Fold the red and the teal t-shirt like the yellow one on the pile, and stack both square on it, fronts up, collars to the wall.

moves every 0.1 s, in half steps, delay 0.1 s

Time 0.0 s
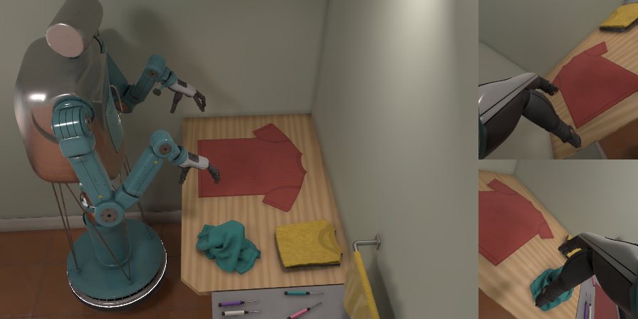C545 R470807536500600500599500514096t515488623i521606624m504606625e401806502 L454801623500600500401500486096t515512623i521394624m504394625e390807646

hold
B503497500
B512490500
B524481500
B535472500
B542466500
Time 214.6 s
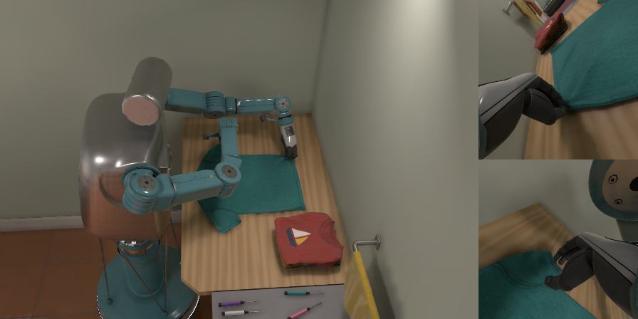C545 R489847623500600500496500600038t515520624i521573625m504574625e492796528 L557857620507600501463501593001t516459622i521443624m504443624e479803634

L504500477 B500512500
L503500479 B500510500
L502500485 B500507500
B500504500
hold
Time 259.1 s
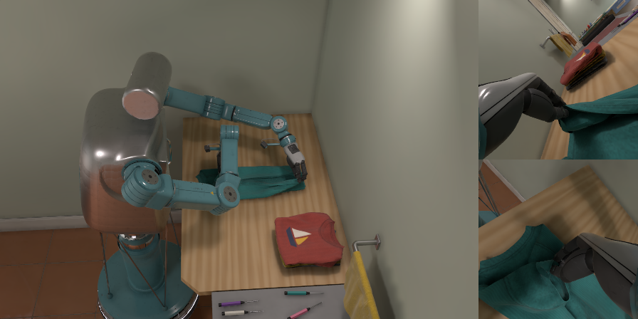C545 R489855586503588453484547587000t516542623i522556625m504554623e491811518 L564845573525590465459543580000t516464626i521449626m505450626e478806633

L502502460513500501500
L502504460513500501500
L502508460513500501500
L503508463513500501500
L503508467513500501500
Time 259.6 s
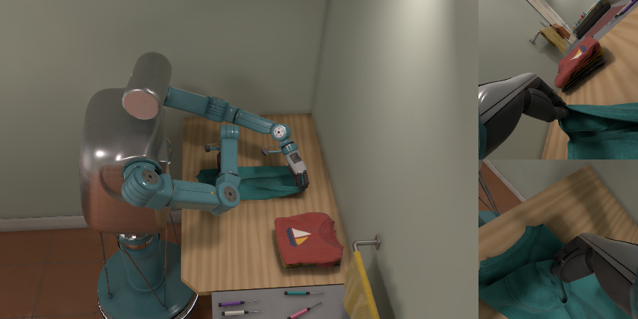C545 R489855586503588453484547587000t516542623i522556625m504554623e491811518 L565846563524594476458533585000t516464626i521449626m505450626e482803626

L501512470512500500500
L500516472509500501500
L501522475507500500500
L501524478507500500500
L500526479507500500500
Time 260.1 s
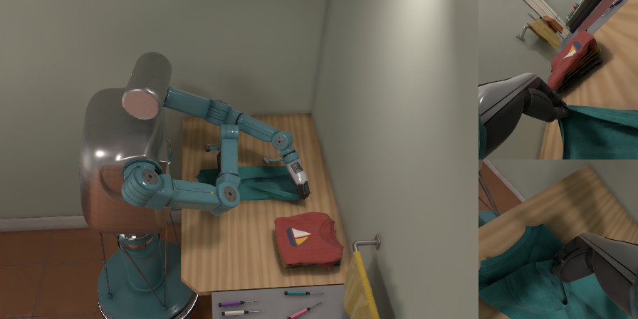C545 R489855586503588453484547587000t516542623i522556625m504554623e491811518 L565851555524596484458525587000t516464626i520449626m505450626e484802618

L501526482506500501500
L499526486506500501500e505492475
L500522488504500500500e505492480
L501512494
hold
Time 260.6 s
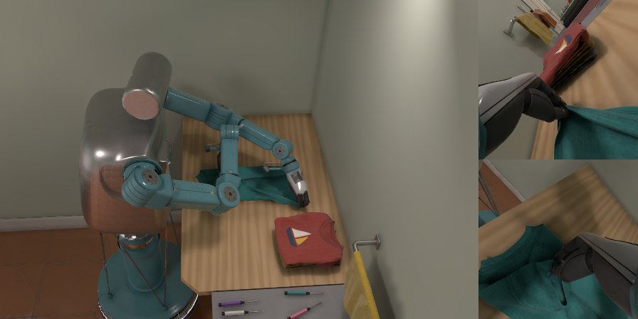C545 R489855586503588453484547587000t516542623i522556625m504554623e491811518 L565857552523597489458520588000t516464626i520449626m505450626e484801612

hold
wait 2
L501500498t501476491
Rt500507497i499493497m500501500 L503500495t501482494i500509496m500504497
Rt499498500i499499499m500505501 Lt500493497i501497500m499496498e506486497
Rt499491502i499504501m500507502 Lt499501498i500493499m499491499
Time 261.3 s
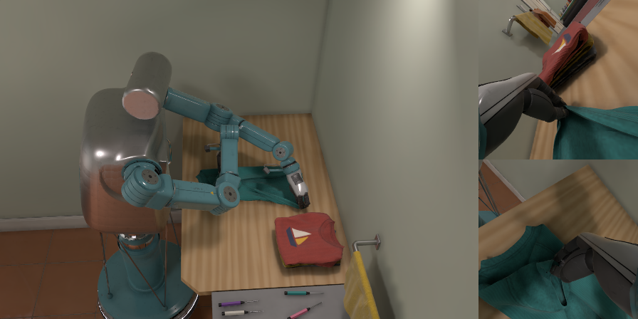C545 R489855586503588453484547587000t516542622i521556624m504555623e491811518 L565857551523597489458520588000t516464626i521449626m504449626e485800611

Rt499490502i500505501m500506502 L500500500t499502499i500491500m500491500e508482507
Rt500491502 Lt499503499i500490498m500492500e509480505
Rt500492500i500506500m500505500 Lt499502500i500494499m500497500
Rt500495500m500504500 L499500497t500504500i500495500m500496500
Rt500496500i500504500m500504500 L501500494t500505500i500496501m500496500
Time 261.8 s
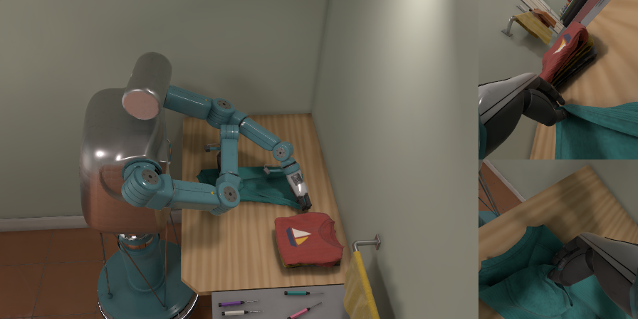C545 R489855586503588453484547587019t515530624i521564625m504563625e491811518 L565857551524597489458520588012t515466624i521439625m504439625e486796612

Rt500496500i500505500m500505500 L501500494t500507500i500494501m500493500
R501496503t500495500i500505500m500505500 L500496496m500495500
R499490509 L498490499t500504500i500496500m500496500
R498484512t500497500i500503500m500503500 L498484499t500503500m500497500
R498482512 L499480502i500498500m500498500
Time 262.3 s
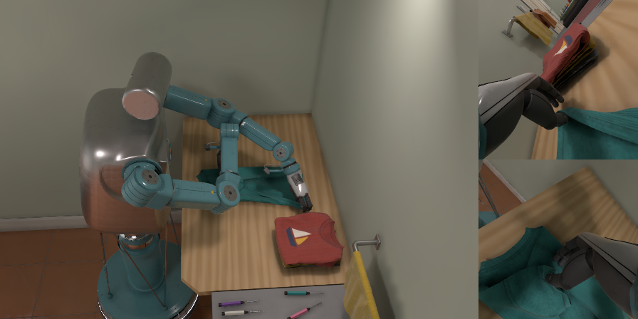C545 R489853588503588453484547587030t515524624i521570625m504569625e491810520 L565855550524597489458520588026t515474624i521432625m504432625e487795612

R499482509t500497500i500502500m500503500e498496512 L499478502t500503500i500498500m500498500
R501480505e496500511 L497478501
R501480503t500497500i500503500m500503500e496502507 L497478501t500503500i500498500m500498500
R500480500503500499500i500502500e496502502 L499478502
R501480494505502499500e495512493 L500478504502498501500i500498500m500498500
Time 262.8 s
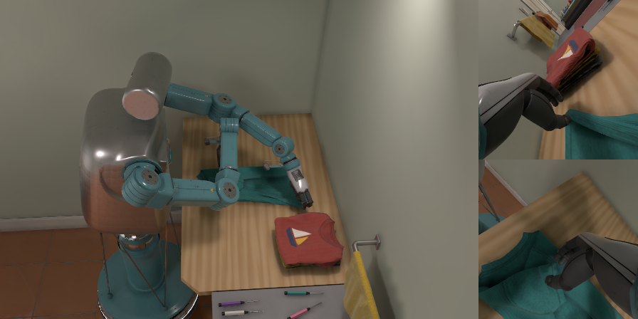C545 R489848589504588454484546587037t515521624i521573625m504573625e490810522 L565849550524597489458520588033t515477624i521429626m504429625e488792616

R508478482510506499500e494522478 L498478508503492499500
R516478468514508499500e497528461 L497478517503488499500t500501500
R524476454514508499500e501526445 L497476526503486499500
R529476441514508499500 L494478538504484500500t500502500i500499500m500499500e504456546
R537478431515508497500 L492478546504484500500
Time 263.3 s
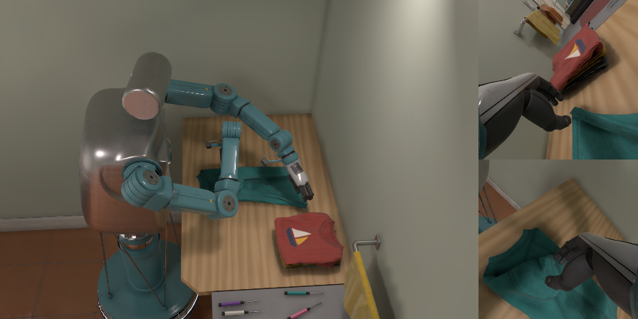C545 R493842580502593464490536593038t515521624i521573625m504573625e490816511 L564844556525597494449518584035t515478624i521428626m504428625e489784625

R543478425515508497500 L492478555504484500500i500499500m500498500
R546480423516508500500 L490480559504484500500i500499500m500499500
R549484427516508500500 L490484561504484500500t501501500i500499500m500499500
R550488432517508498500 L491488560504482500500i500499500
R549492443515508497500 L491490557503482499500t500502500i500499500m500499500
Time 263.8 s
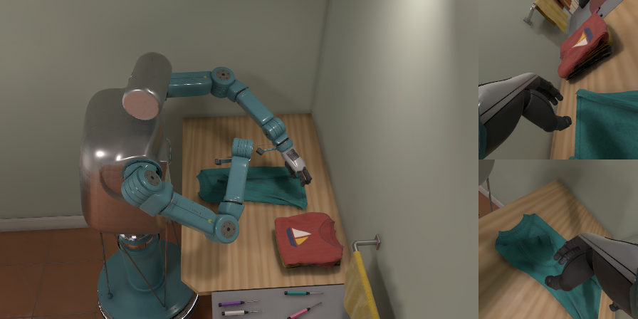C545 R506837562501598479498521598038t515521624i521573625m504573625e490818488 L562839571526597502437515576038t515480624i521426626m504426625e486777639

R549498454512508495500 L490494554498482499500
R551502463508508493500 L491496552497482498500i500499500e480496544
R556504467508508493500 L490498550497482498500
R559506469508508493500 L490496550495482497500m500499500
R560506472508506493500 L488498549495484497500
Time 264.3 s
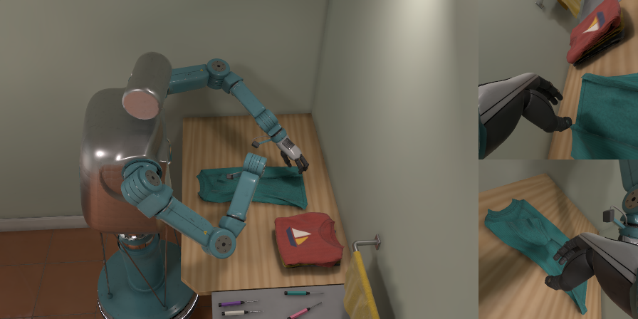C545 R520837552505599489506511599038t515521624i521573625m504573625e488818478 L559837585527596504426519564041t515481624i521425626m504425625e481777650

R562508476509506492500 L488500549497484498500i500499500
R566510478509506492500 L488498546497484498500
R567512479507506492500 L489498544495484497500
R567512483507506492500 L489500544495484497500
R565512487507506492500 L490500542497486498500t500501500m500499500
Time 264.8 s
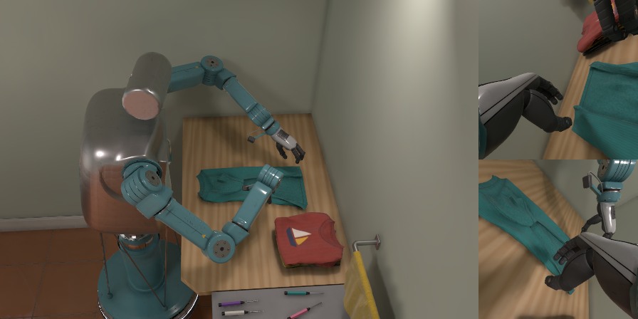C545 R537840547511599496511503599038t515521624i521573625m504573625e488817475 L556837597529596504418523552042t515481624i521424626m504425625e474780660

R564514488506506494500 L489500540497486498500
R562516492506506494500 L489500535497488498500e480500523
R560516495506504494500 L489500535497488498500
R558514496506504494500 L491500532498488499500i500499500
R553514496506504494500 L491500532497490501500
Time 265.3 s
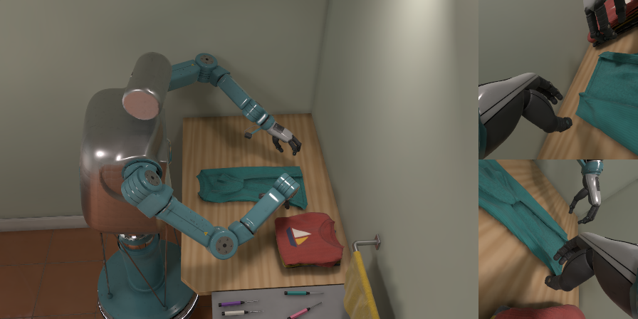C545 R553844545515599500516497599038t515521624i521573625m504573625e491815478 L553837606530595505413526542043t515482624i521424626m504424625e468781666

R540512498505504496500 L494500522498492499500
L498500512
R504502500
L500500500
hold
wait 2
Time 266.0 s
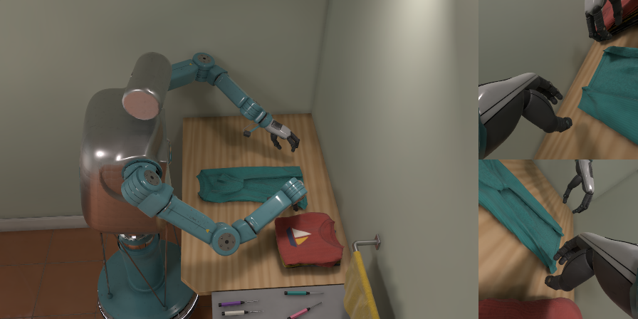C545 R559846544517598502517495598038t515521624i521573625m504573625e492814480 L552837609531595505412527538043t515482624i521424626m504424625e466782667

R504502505500498500500t500498500i500501500m500501500
R509506512500496500500t500497500i500503500m500503500
R512508519500496500500
R515510518500496500500t501497500
R515512518498496499500t501497500i500503500m500502500
R513514517498494499500m500502500
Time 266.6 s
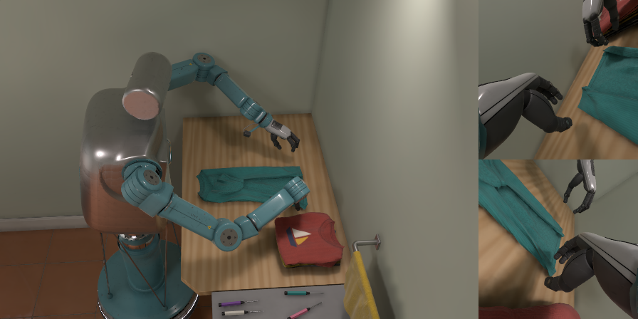C545 R561848548517599502514495599044t515517624i521576625m504576625e495812485 L552837609531595505412527538043t515482624i521424626m504424625e466782667

R513516514t500497500i500504500m500504500
R512520511500496500500t500497500m500503500
R509522508500496500500
R509522505
R508522502
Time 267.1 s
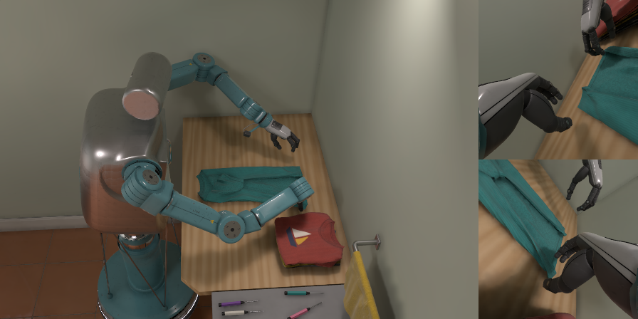C545 R564853551517599503510496599052t515514624i521580625m504580625e496810490 L552837609531595505412527538043t515482624i521424626m504424625e466782667

R505522503
R503522502
R502520501
hold
hold
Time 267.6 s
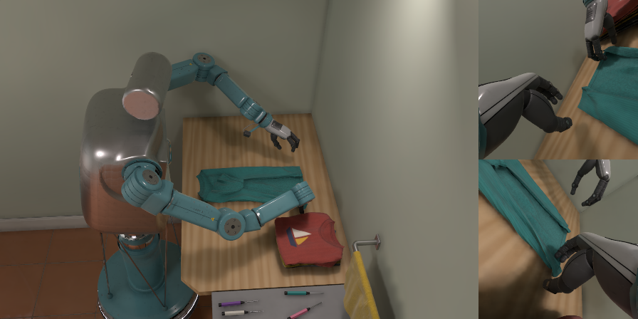C545 R566858551517598502510496599052t515513624i521580625m504580625e496811492 L552837609531595505412527538043t515482624i521424626m504424625e466782667

R500500500
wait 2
Rt500502500i500499500
Rt500507500i500496500m500498500
Rt500503500i500498500
Rt500505500i500497500
Rt500509499i500494500m500496500
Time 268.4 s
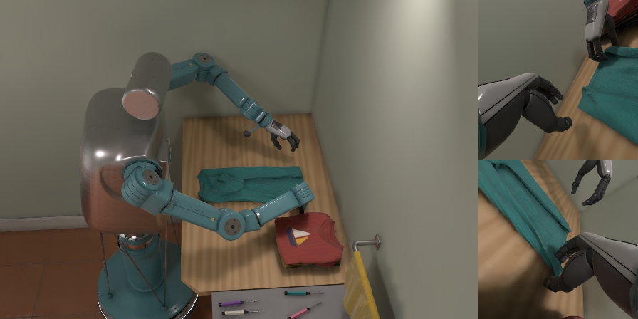C545 R566858551517598502510496599046t515518624i521578625m504579625e496811492 L552837609531595505412527538043t515482624i521424626m504424625e466782667

R502500501t500501500i500497500
Rt500505500i500496500
Rt500496500i500501500
Rt500497500
Rt500499500i500499500
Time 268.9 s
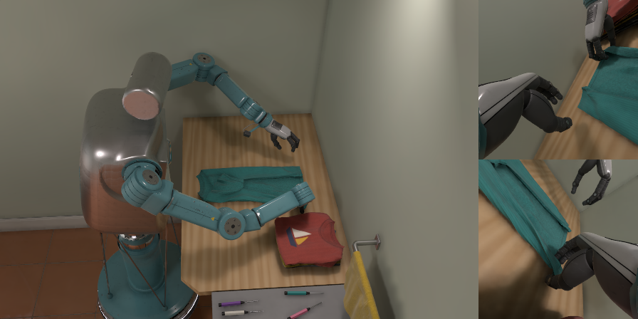C545 R566858552517598502510496599038t515522624i521574625m504575625e496810492 L552837609531595505412527538043t515482624i521424626m504424625e466782667

R499500502t500506500i500496500m500499500
Rt500501500i500498500m500498500
Rt500503500i500498500
Rt500508499i500494499m500496500
Rt500502500i500497500m500496500
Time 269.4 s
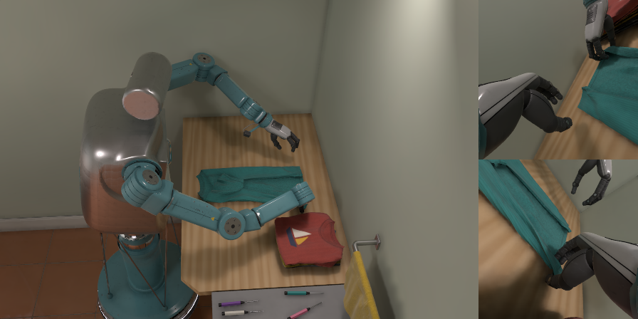C545 R566858552517598502510496599034t515523624i521571625m504573625e496810493 L552837609531595505412527538043t515482624i521424626m504424625e466782667

Rt500503500i500498500m500499500
Rt501508498i500494499m500497499
Rt500501500i500498500m500496500
Rt500502500i500498500m500498500
Rt500506499i500496499m500497500
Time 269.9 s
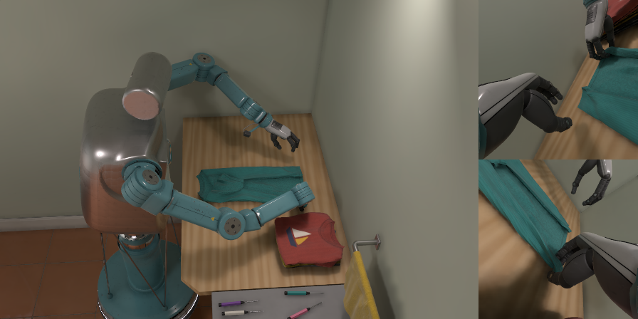C545 R566858552517598502510496599021t516531623i521565625m504568625e496811493 L552837609531595505412527538043t515482624i521424626m504424625e466782667

Rt501515495i500490497m500495498
Ri500490497m500494498
R501500503t501510497
Ri499496499m500497500
hold
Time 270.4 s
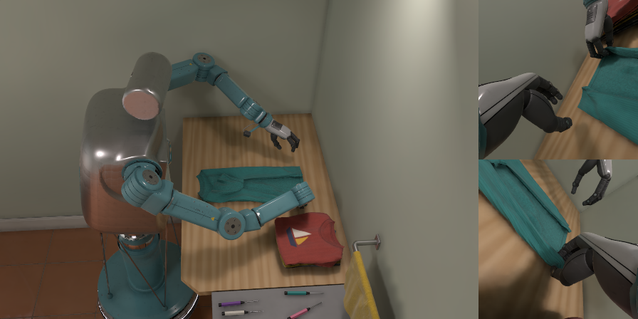C545 R566858552517598502510496599003t516542620i521557623m504562623e496810493 L552837609531595505412527538043t515482624i521424626m504424625e466782667

Rt500505499i499495499m500498500
Rt501506499i500494499m500497500
Rt501507498i500493498
Ri500492498m500497500
Rt501508497m500497499
R499500502i500491497
Rt501509497m500497499
hold
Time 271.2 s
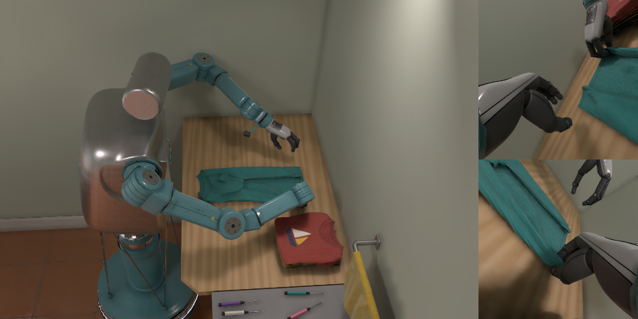C545 R566858552517598502510496599000t517542622i521557624m504558624e496810493 L552837609531595505412527538043t515482624i521424626m504424625e466782667

hold
Rt500510496i499491497
Rm501497499
hold
hold
Ri499490496
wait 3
R500498500
R500490504497500498500
R499482509493502496500
R499480513490502497500
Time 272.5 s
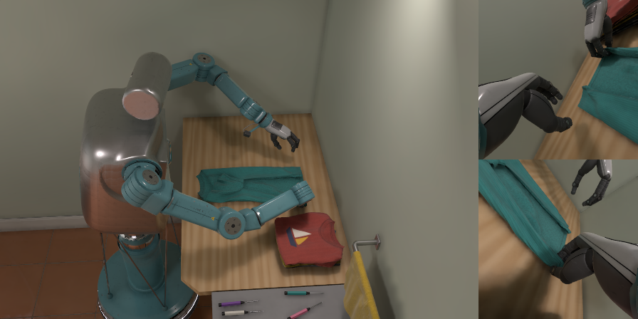C545 R566857553518598501510497599000t516542622i520557624m505557624e496810493 L552837609531595505412527538043t515482624i521424626m504424625e466782667

R499480513490500497500
R498480515490498497500
R499480513490500497500
R498482515490500497500
R500484516490500497500
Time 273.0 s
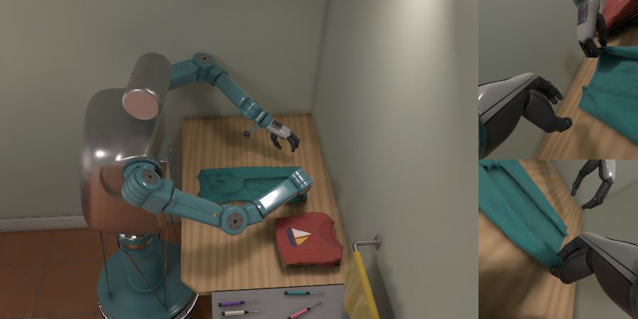C545 R566852556521597492511506599000t516542622i520557624m505557624e498807496 L552837609531595505412527538043t515482624i521424626m504424625e466782667

R499486518490500497500
R499488518490500497500
R499488518490502497500
R497492517490502497500
R496494519490500497500
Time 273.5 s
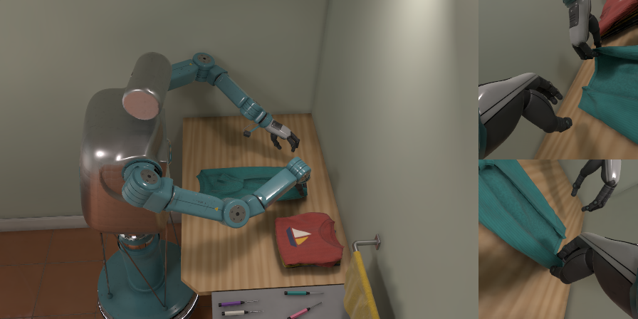C545 R565848560524596484512514598000t516542622i520557624m505557624e499804500 L552837609531595505412527538043t515482624i521424626m504424625e466782667

R499496518490500497500
R499498518493500496500
R498500520493500496500
R498502520490500497500
R498504520490502497500
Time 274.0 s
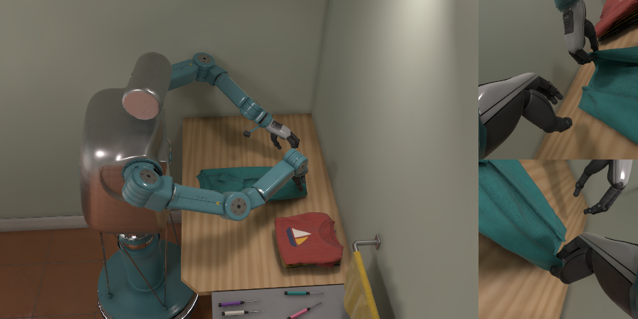C545 R565847565527593476512521597000t516542622i520557624m505557623e500801506 L552837609531595505412526538043t515482624i521424626m504424625e466782667

R499506518490502497500
R499508518490500497500
R499510518490500497500
R497512517490500497500
R498514515490502497500
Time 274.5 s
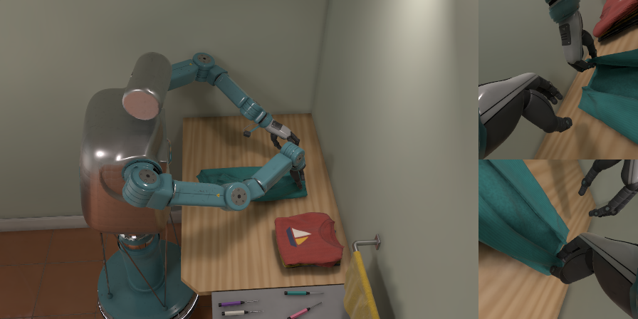C545 R565849569529590468514530595000t516542622i520557624m505557623e499799513 L552837609531595505412527538043t515482624i521424626m504424625e466782667

R499516513491502495500e499486522
R498518515490500497500e498482524
R499516513490500497500e497484529
R498518515492502498500e493488533
R500516512493502496500e492488530
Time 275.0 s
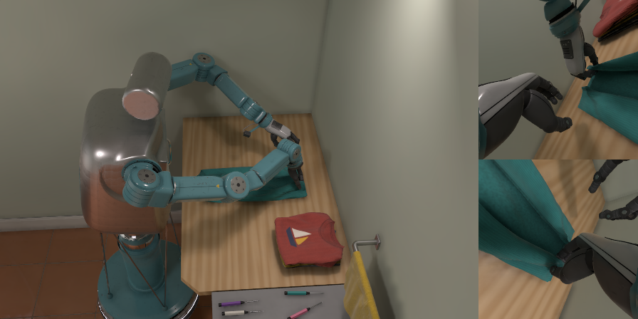C545 R564854573531586460516537591000t516542622i520557624m505557623e498795521 L552837609531595505412526538043t515482624i521424626m504424625e466782667

R499510506
R499504502498500499500
hold
hold
hold
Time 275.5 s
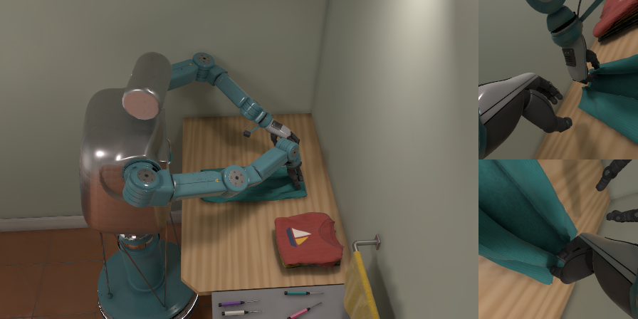C545 R564855574532584457517539590000t516542622i520557624m505557623e497794523 L552837609531595505412527538043t515482624i521424626m504424625e466782667

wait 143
Rt501508497i500492497m500499499
R501500503t499500500i501498499m500501501
R500500504t499488502i501508501m499508502
R498498508t499489503i501506501m499505502
R498500508t499484502i500511501m499509501e504486509
R499500509t500494501i500503500m500502500
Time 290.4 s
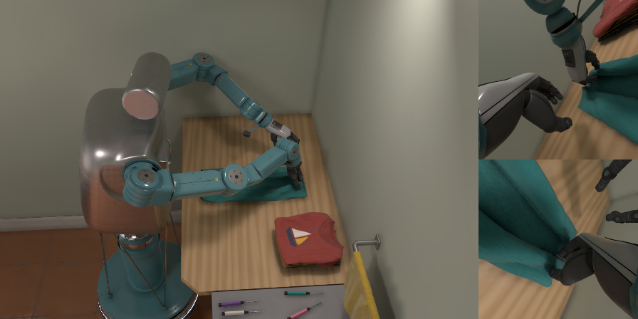C545 R564855575532584457517539590015t515533624i521563625m504563625e497793524 L552837609531595505412527538043t515482624i521424626m504424625e466782667

R499494509t500493500i500506500m500506500
R499490511t500499500i500501500m500501500
R499486511t500495500i500506500m500506500
R497486510t500498500i500502500m500502500
R497484510t500495500i500505500m500505500
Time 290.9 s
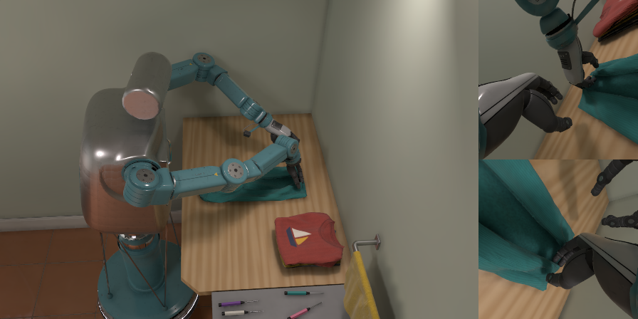C545 R564853577532584457517539590030t515525624i521569625m504569625e497790527 L552837609531595505412527538043t515482624i521424626m504424625e466782667

R499482506t500498500i500502500m500502500e505484499
R498480503503502502500t500497500i500503500m500503500e510486483
R497476498510504503500t500498500e520492461
R492474493516506504500t500498500m500502500e527496441
R486470488519510506500t500498500i500501500e526494430
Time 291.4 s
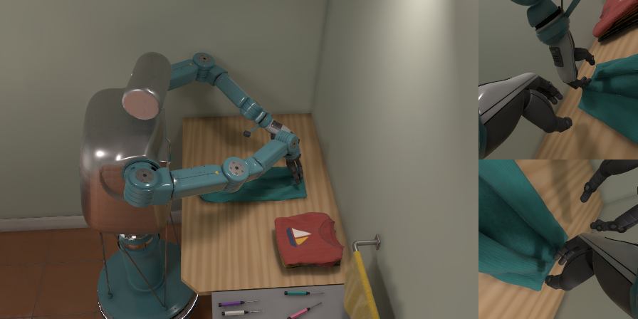C545 R563848579531587461518535592038t515521624i521573625m504573625e501788520 L552837609531595505412527538043t515482624i521424626m504424625e466782667

R481468485521510507500e522498425
R478468483521510507500t500498500i500501500m500501500e518502425
R476470482523510508500i500501500
R475472479523510508500i500501500
R474476476518508508500
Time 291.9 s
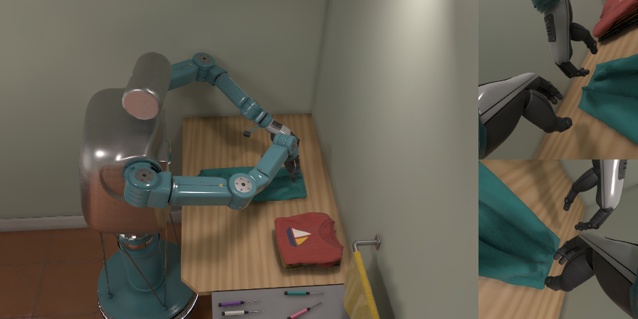C545 R557840575522594476525518595041t515519624i521575625m504575625e505789501 L552837609531595505412527538043t515482624i521424626m504424625e466782667

R474480476516506509500
R474484476515504511500
R475486472512504511500i500501500m500501500
R475488467509504512500
R475488467510502510500
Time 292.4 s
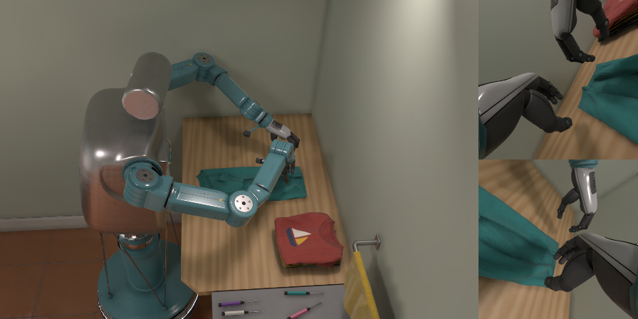C545 R550835568513598488529508595042t515518624i521575625m504575625e505791487 L552837609531595505412527538043t515482624i521424626m504424625e466782667

R473490466510502510500
R473494466510502510500t501499500
R476494465508502509500
R477496468508502509500
R478496469507502508500
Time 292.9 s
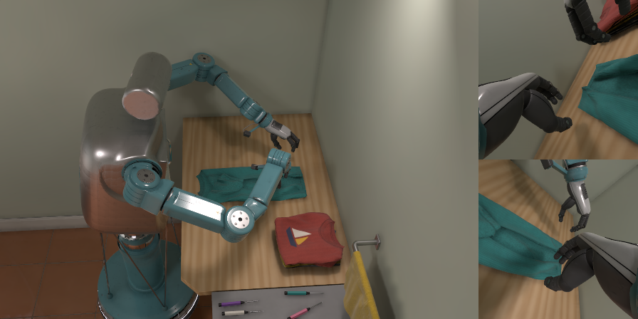C545 R543833560504600496530502595043t515518624i521576625m504576626e502794475 L552837609531595505412527538043t515482624i521424626m504424625e466782667

R481498473505502507500
R488500484
hold
R500500500
hold
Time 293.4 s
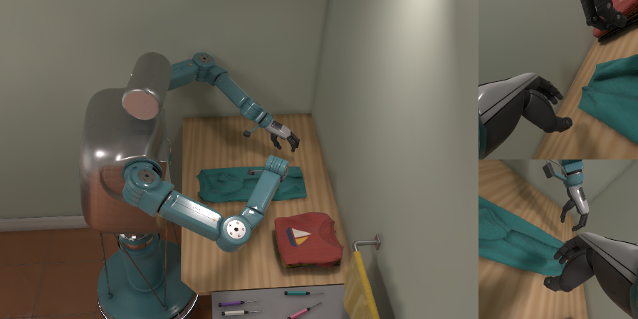C545 R540833556500600499531501595043t515518624i521576625m504576626e500794470 L552837609531595505412527538043t515482624i521424626m504424625e466782667

hold
R499500502502500501500
R497498510504498500500
R491494520511492501500
R486488533519488504500e500506504
R479484545526484503500e499508506
R477474556534482501500e498510508
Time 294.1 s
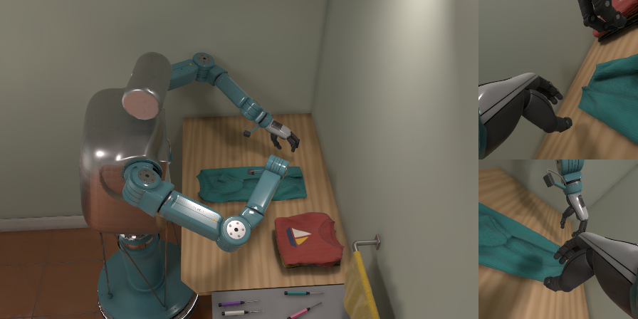C545 R537831561498600509525492596043t515518624i521576625m504576626e500796471 L552837609531595505412527538043t515482624i521424626m504424625e466782667

R474462566543480502500e497516510
R475450571550482501500e496518511
R481438574558488499500e495522513
R490426570563496499500e493524512
R505418563567504499500e492526514
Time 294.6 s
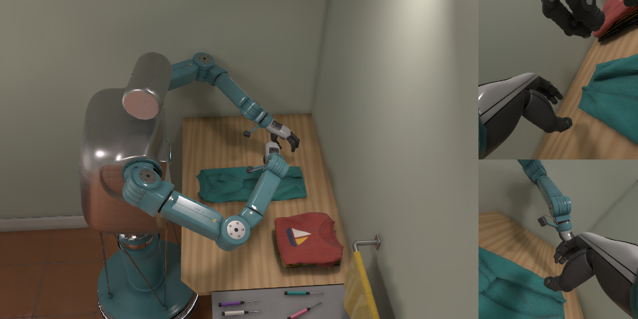C545 R531818581495587550512451586043t515518624i521576625m504576626e499800475 L552837609531595505412527538043t515482624i521424626m504424625e466782667

R524414551567516499500e490528517
R546416536564530502500e489530519
R565430519556540507500e488532521
R584452502549550512500e486532520
R598482487536560518500
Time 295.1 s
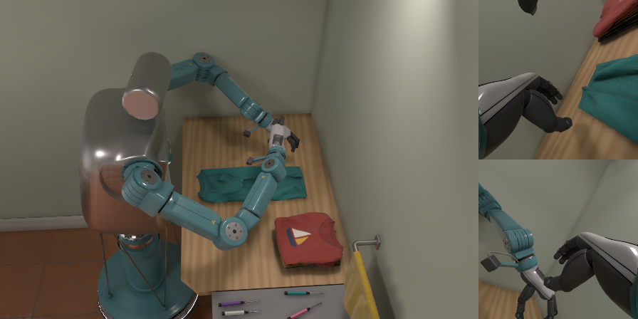C545 R542796592510548587528414544043t515518624i521576625m504576626e496807479 L552837609531595505412527538043t515482624i521424626m504424625e466782667

R602518475519564527500e483532522
R595554467505562535500e483532522
R580592461490556545500e483532522
R556620463476548551500e484528521
R528628468465538554500e489518519
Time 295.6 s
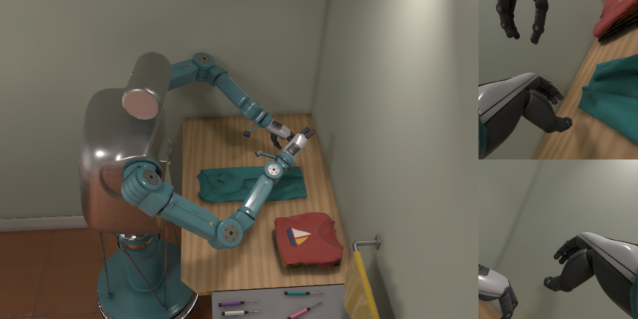C545 R567808584541551576567427513043t515518624i521576625m504576626e492815485 L552837609531595505412526538043t515482624i521424626m504424625e466782667

R502614473457526551500e498504520
R486586476453516542500e510490515
R479554476453508533500e518476513
R477530475453504526500e524468511
R478514474455502523500e526464510
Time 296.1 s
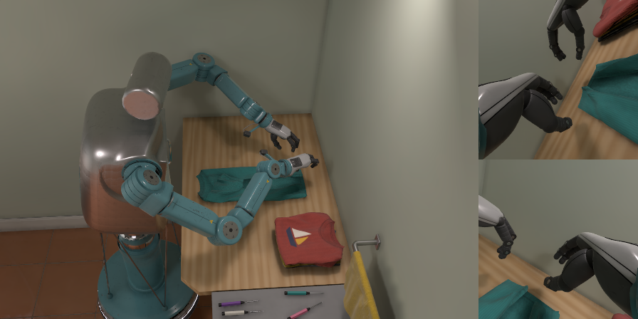C545 R566833576526587542591463520043t515518624i521576625m504576626e495812488 L552837609531595505412527538043t515482624i521424626m504424625e466782667

R477508471460502518500e525464509
R480502470463502516500
R479498472467500513500
R481498477472500512500
R485498482481500510500
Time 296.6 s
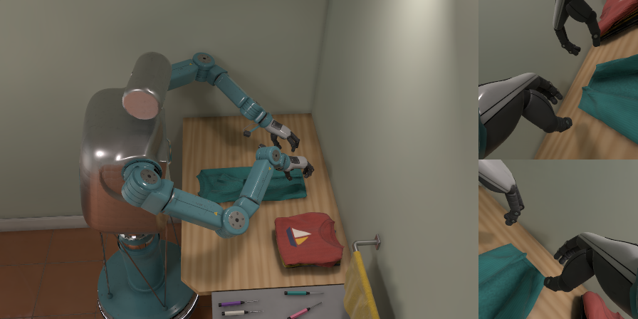C545 R559835567513599510595485528043t515518624i521576625m504576626e499804490 L552837609531595505412527538043t515482624i521424626m504424625e466782667

R489498487487500506500
R493500492
R498500496496500502500
hold
hold
